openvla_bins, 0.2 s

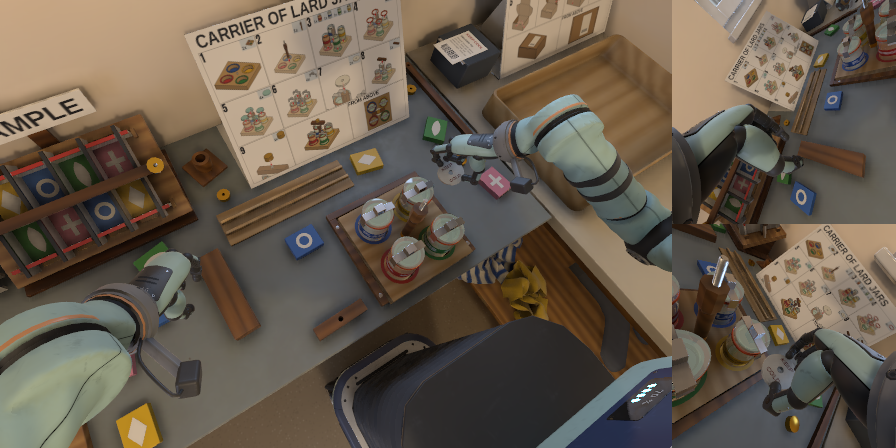R 217 -96 653, -7 45 89, -81 -55 21, 25, tips 13 14 91, 14 65 91, 5 38 53. L -184 87 439, -6 41 91, -8 91 -41, 16, tips 13 -19 104, 13 -60 105, 6 -36 62. Base. Camera 656, 6 -41 -91

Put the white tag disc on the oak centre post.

110 138 98 122 116 113 30 128 128 128 128 128 128 128 128 128 128 128 128 128 128 128 52 128 128 128 128 128 128 128 128 128 128 128 128
